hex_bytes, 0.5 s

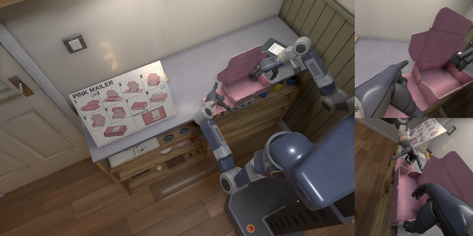R 395 1030 771, 0 100 0, -100 0 1, 64, tips 15 7 124, 23 86 125, 7 86 125, -10 40 66, -22 39 59. L 197 1084 687, 74 63 25, 33 -1 -94, 96, tips 21 28 116, 27 -141 100, 5 -40 64, -10 -38 59, -21 -38 54. Base. Camera 1961, -4 88 47, 100 4 0

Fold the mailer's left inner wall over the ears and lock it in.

81A9287F77F87F8C4A54F8008008008008008008008008008008008008008008006A694166F5F54E3A600038008008007FE7EA7E28008008008008008007F980580E800800800
